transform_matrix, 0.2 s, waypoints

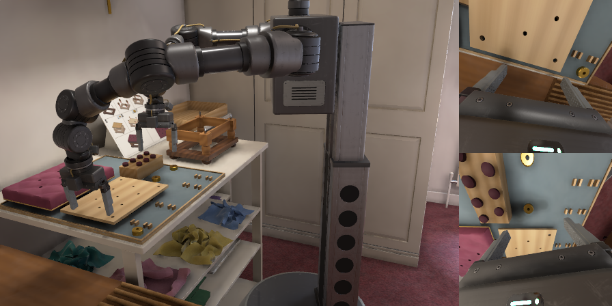R 522 30 134, 1 11 -99, -99 11 0, 110. L 630 364 77, -4 -11 -99, -95 30 1, 110. Base. Camera 167 1342 575, 8 -94 -33, -100 -7 -3
right matrix: -0.107 -0.994 0.007 0.522 -0.988 0.108 0.110 0.030 -0.110 0.004 -0.994 0.134; gripper: 0.110
left matrix: -0.298 -0.954 -0.043 0.630 -0.948 0.301 -0.107 0.364 0.116 0.009 -0.993 0.077; gripper: 0.110
base: 0.000 0.000 0.000

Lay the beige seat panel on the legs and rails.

right matrix: -0.277 -0.960 0.031 0.530 -0.954 0.278 0.113 0.063 -0.118 0.002 -0.993 0.105
left matrix: -0.348 -0.937 -0.042 0.642 -0.930 0.350 -0.110 0.362 0.118 0.001 -0.993 0.062
